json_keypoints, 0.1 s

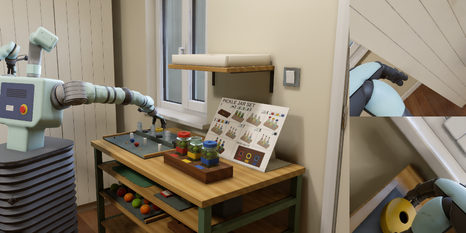R 750 -285 22, 0 0 -100, 92 -39 0, 51, tips 12 6 105, 20 70 105, 5 70 105. L 305 468 346, 0 -1 -100, -41 -91 1, 81, tips 13 10 103, 18 -89 104, 3 -90 105. Base. Camera -1118 -1394 525, 87 46 -19, 47 -88 -1
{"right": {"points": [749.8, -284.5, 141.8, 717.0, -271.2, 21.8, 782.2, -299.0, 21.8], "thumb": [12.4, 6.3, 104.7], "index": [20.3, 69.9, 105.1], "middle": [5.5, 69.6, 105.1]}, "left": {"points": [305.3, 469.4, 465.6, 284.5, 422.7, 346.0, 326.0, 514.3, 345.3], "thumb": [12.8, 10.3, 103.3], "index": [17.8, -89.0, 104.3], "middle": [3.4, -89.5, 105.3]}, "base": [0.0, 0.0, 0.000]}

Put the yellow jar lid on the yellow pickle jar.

{"right": {"points": [748.9, -284.4, 141.0, 722.9, -274.0, 21.0, 774.5, -296.0, 21.0], "thumb": [14.9, 34.9, 99.8], "index": [18.9, 55.4, 103.1], "middle": [5.3, 55.1, 102.1]}, "left": {"points": [305.1, 469.2, 465.7, 284.4, 422.6, 346.0, 325.9, 514.2, 345.3]}, "base": [0.0, 0.1, 0.000]}
